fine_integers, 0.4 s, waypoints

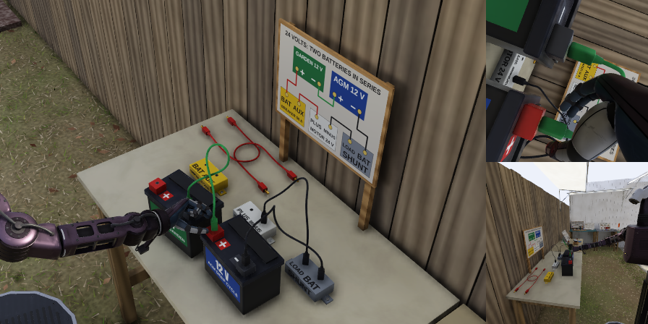R 639 -390 994, 83 -41 -39, 48 87 10, 39, tips 12 14 104, 19 65 105, 6 65 105, -8 35 50, -18 34 46. Base. Camera 305 -1413 2115, 30 70 -65, 92 -40 0
63854,-39007,99446,5517,19022,-2288,3860,1206,1362,10415,1939,6467,10485,608,6497,10500,-806,3465,5046,-1835,3381,4589,0,0,0

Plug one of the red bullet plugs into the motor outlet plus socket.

53547,-39655,103095,9509,20669,-5524,3757,1225,1445,10408,1945,6475,10516,540,6476,10503,-805,3352,5496,-1752,3275,4915,-3,1,1
